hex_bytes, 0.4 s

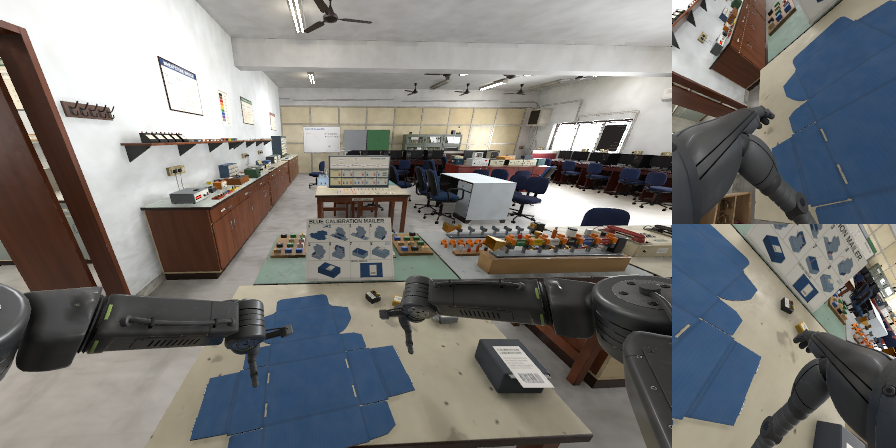R 187 501 465, 8 99 -12, 5 12 99, 81, tips 13 -31 89, 18 110 90, 3 111 91, -11 111 88, -26 105 70. L -201 503 381, -2 99 -15, 45 -12 -88, 81, tips 12 31 89, 18 -110 90, 3 -111 91, -11 -111 87, -26 -106 69. Base. Head -13 21. Camera 635, 0 36 93, 100 0 0

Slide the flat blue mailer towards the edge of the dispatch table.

80080080080080080000080080080080080080080080080080080080080080080080080080080080080000080080080080080080080080080080080080080080080096CB2D800800800
